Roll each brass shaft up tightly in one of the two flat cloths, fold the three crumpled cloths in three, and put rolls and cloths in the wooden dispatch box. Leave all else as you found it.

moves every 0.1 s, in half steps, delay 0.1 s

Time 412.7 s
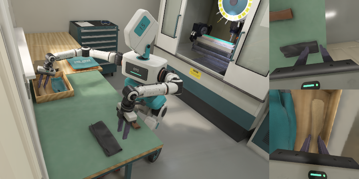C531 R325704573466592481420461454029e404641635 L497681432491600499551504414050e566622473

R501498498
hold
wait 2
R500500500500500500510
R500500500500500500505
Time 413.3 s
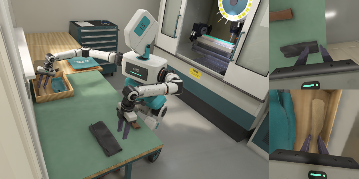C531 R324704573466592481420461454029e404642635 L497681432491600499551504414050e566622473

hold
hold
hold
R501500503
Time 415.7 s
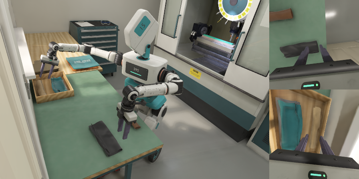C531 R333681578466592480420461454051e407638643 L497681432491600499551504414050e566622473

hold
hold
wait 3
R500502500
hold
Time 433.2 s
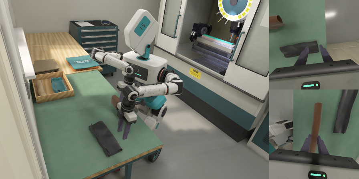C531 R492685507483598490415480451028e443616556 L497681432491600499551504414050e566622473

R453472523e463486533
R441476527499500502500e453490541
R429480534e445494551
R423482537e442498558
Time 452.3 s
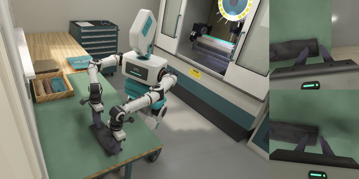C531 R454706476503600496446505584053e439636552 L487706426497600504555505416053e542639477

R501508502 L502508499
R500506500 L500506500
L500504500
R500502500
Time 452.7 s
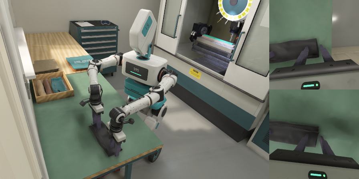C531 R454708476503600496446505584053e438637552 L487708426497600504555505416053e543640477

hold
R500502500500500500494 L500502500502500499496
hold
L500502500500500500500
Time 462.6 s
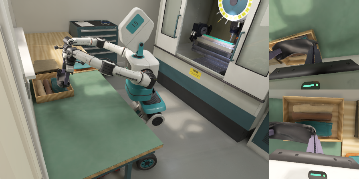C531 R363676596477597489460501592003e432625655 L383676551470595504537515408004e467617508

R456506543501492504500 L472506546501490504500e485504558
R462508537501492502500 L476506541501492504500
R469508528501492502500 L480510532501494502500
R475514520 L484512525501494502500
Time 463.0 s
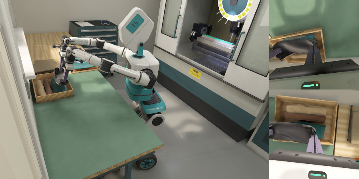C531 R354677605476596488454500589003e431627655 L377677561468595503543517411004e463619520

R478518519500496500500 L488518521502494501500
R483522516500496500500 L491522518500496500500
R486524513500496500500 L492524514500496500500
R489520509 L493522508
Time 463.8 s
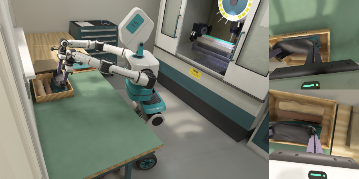C531 R349685610476596486450500587003e430631654 L373685567468595502547518414004e461625529

hold
hold
hold
E493499
E472496
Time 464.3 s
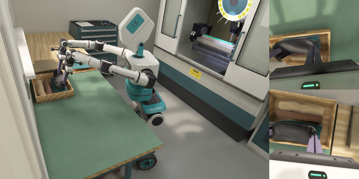C531 R349685610476596486450500587003e430631654 L373685567468595502547518414004e461626529

E449493
E438492
E449494
hold
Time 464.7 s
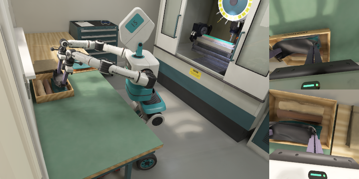C531 R349685610476596486450500587003e430631654 L373685567468595502547518414004e461626529

hold
hold
hold
hold
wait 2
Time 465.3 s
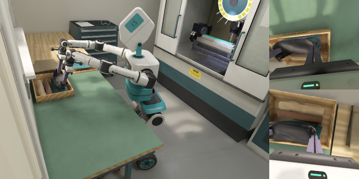C531 R349685610476596486450500587003e430631654 L373685567468595502547518414004e461626529

R500504500 L500504500
R500508500 L500508500
R498514502 L500514498
R498520502 L500520498
R498526500 L498526498
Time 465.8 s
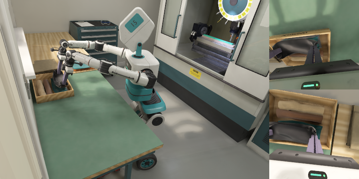C531 R348687610476596486450500587003e430632654 L373687567468595502547518414004e461627529

R498528500 L498528498
R496526500 L498526498
R496524498 L496522496
R494520496 L494520494
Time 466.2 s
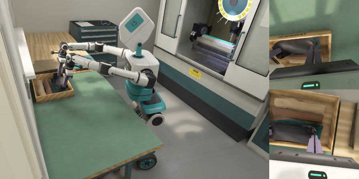C531 R348693610476596486450500587003e430635655 L373693566468595502547518414004e460629528

R492518496 L494520494
R494518496 L494518496
R494516498 L494516496
R496514498 L496514498e500502506
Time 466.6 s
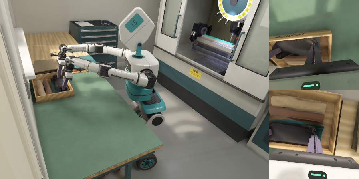C531 R347697609476596486450500587003e429637653 L372697565468595502547518414004e459632528

R496512498 L498512498
R496510500 L498510498
R498510500 L498512498
R498508500 L498508498
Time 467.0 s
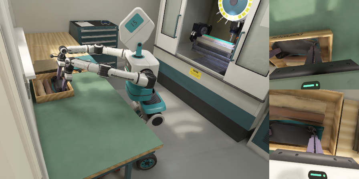C531 R346700609476596486450500587003e429639651 L371700565468595502547518414004e459633529

R498504500
R500502500
hold
hold
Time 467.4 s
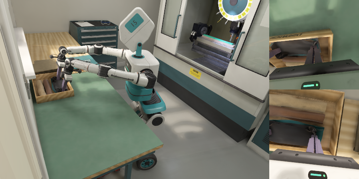C531 R345701609476596486450500587003e429639651 L371701565468595502547518414004e459634529

hold
R500500500500500500515 L500502500498500500512
R498500500500500500530 L500500498498500500520
R496496506 L504496496
R494492510498500502533 L506492492500500500530
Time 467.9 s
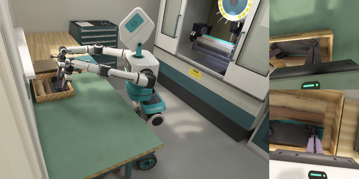C531 R345701609476596486450500587015e429639651 L371701565468595501547517413004e459634529

R492490514 L506490490
R492490516500500502500 L504490490
R492490514500500502500 L506492492
R492490514 L506490492
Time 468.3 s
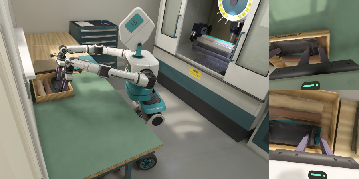C531 R344699612475596486450500587048e429639652 L372699562467595501547517413034e460632526

R496488510 L504488494
R502486502 L504486500
R506474504 L506478504
R508464506 L508468504
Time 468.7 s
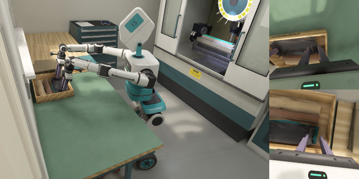C531 R343697614474596485450500587048e429638653 L373697561467595501547517413034e460630523

R508458504 L508464504
R508462504 L508466504
R506472504 L506474504
R504484502 L504484502
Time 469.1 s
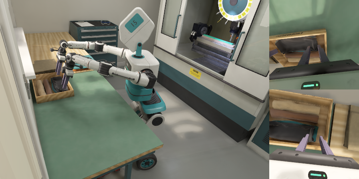C531 R345688615474596485450500587048e430634655 L375689562467595501547517413034e461626523

R502492500 L502494502
hold
L500500500
R500500500
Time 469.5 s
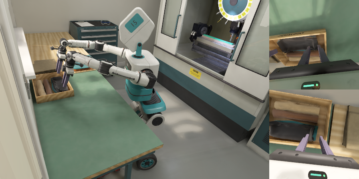C531 R345686615474596485450500587048e430633656 L375687563468595501547517413034e461625523

R500500500500498502495 L498500500502500500497
R500500494498498502500 L496500502
R498502490498500502482 L492500506502500502500
R498504480498500504500 L484502512504500502500
R498506470496500506465 L476504514506500504500
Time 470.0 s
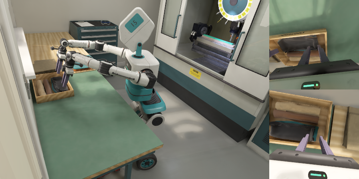C531 R345686614473595484450500586048e430633656 L374687563467594502547518414034e461625523

R496512460496500506500 L470510520508502506482
R494518452496500508500 L464514522510502506481
R496526452 L466522522510502506500
R498534462 L472528518508502506500
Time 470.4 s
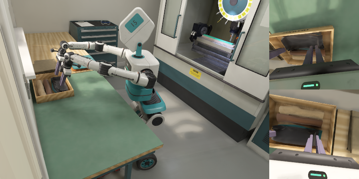C531 R344689605468593482450500586013e430634655 L368689567464593508545525414012e460630530

R498538470 L480534510
R496538480 L486536506502500504500
R496534494 L494532502502500502500
R496526504 L500524494
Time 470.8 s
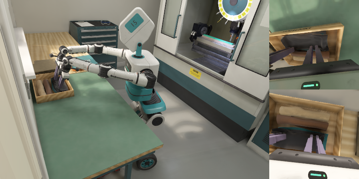C531 R344697598468593482450500586013e429638650 L363696570462591512544530415012e459637533

R492516512 L504514490e500494480
R490506514 L506506486
R490500514500502502500 L508502484498500498500
R490500514 L508502484496500498500
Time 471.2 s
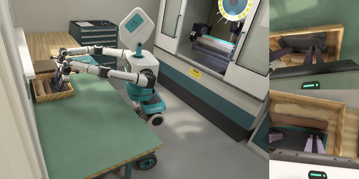C531 R342701600468593482450500586013e429640650 L364700568461591513544530415012e459636529

R490502516 L508500486496498498500
R492500516502500500500 L508500484496498498500
R492500514 L508500482496500496500
R490500514502500502497 L508500484496500496500
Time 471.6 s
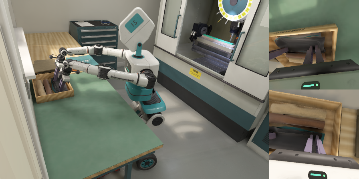C531 R340701604467593482450499587013e429641650 L366700565463592510545527415012e459635526

R490500514 L508500486496500498500
R490500518 L508502484494500498500
R492500514502500500508 L508502482494498496500
R490500514 L508500484
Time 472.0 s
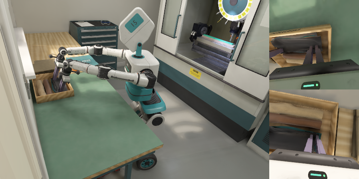C531 R338701607466593483450498587013e429641650 L368700561465593506545523414012e459634525

R492494514 L510494486498500498500
R494488514500500502490 L510488488
R498478512 L508478494
R504470508500500500514 L508470500500500500513
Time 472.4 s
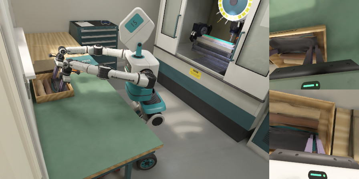C531 R336699610466593484450497587011e429640649 L370699558466594504546521414012e460633522

R514458508 L512462508
R522452510500500500536 L514454510500500500524
R524456512 L516456512
R524466508500500498524 L514464512500500500528
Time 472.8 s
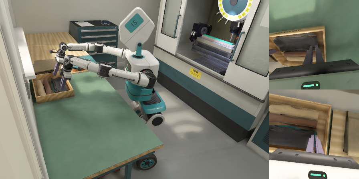C531 R339691612466592484450497587016e430636655 L372691559466594504546521414012e461628520

R516476504 L510476510e506478504
R510486502500500500500 L506486506
R506494502 L502494504
hold
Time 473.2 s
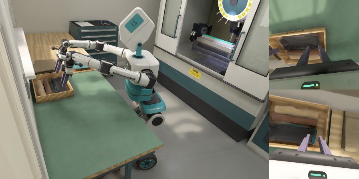C531 R343685613466593484450497587040e431633660 L374685561466594504546521414040e462623520

hold
hold
R504492502500500498503e504490502 L506492500500500500503
R512482504500500498511e506484510 L516484498500500500512
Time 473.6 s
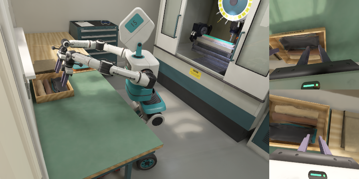C531 R343685614466593484450497587040e431633661 L374684561466594504546521414040e462623520

R524466506 L528468496498500500500
R536456510500500498521 L540454494498500498512
R548448516 L556448492
R558446518498500496509 L566448488498498498508
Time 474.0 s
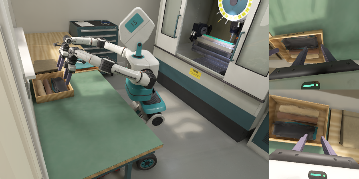C531 R349677616467593484451497587061e433629665 L382676560466594503546520414062e465617516

R564450520500500494500 L572450484
R568456522500498494507 L576456483498500496508e538456456
R570462520500498494500 L578462479496500496500
R570464520502500494506 L578464479496500496506
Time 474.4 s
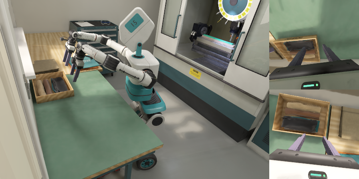C531 R364666620469594484450499587077e438624677 L398666557467594501547518414078e473607505

R572466521502500494500 L578466477496500494500
R574470521502500492504 L580470473496500494504
R574476523502500492500 L582476471496500494500e546476460
R572482523502500492500 L580482469e546478460
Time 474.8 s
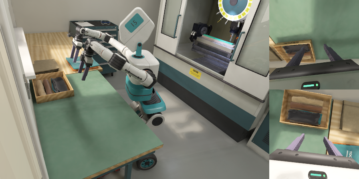C531 R380659625473595485450499587087e444622686 L416659551469595499547514413087e482601495

R566486520502500492500 L572488471498498494500e540486464
R558492516502500494500 L562492474498498494500
R542498510502498496500 L544496482
R524498506502498496503 L528498490498500498503
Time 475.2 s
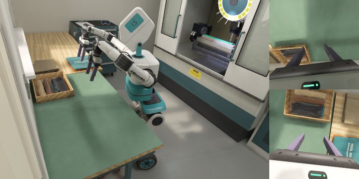C531 R393656629476596486450500587087e450621693 L431656545471596497548512413087e492598486

R510500504
L502500498
hold
hold
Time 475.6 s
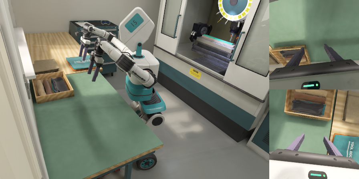C531 R396656630478597487450500586087e451621694 L433656544472596496548511413090e494597485

hold
hold
hold
hold
hold
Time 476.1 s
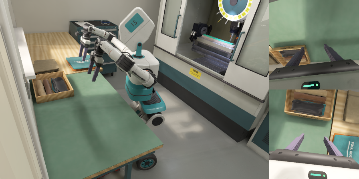C531 R396656630478597487450500586090e451621694 L433656544472596496548511413090e494597485

hold
hold
hold
hold
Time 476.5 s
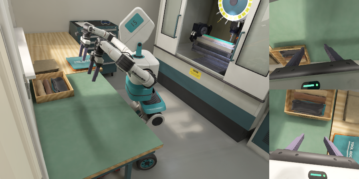C531 R396656630478597487450500586090e451621694 L433656544472596496548511413090e494597485

hold
hold
hold
hold
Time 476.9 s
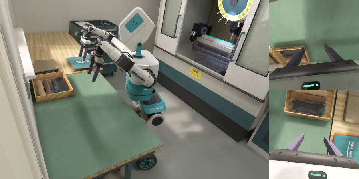C531 R396656630478597487450500586090e451621694 L433656544472596496548511413090e494597485

done
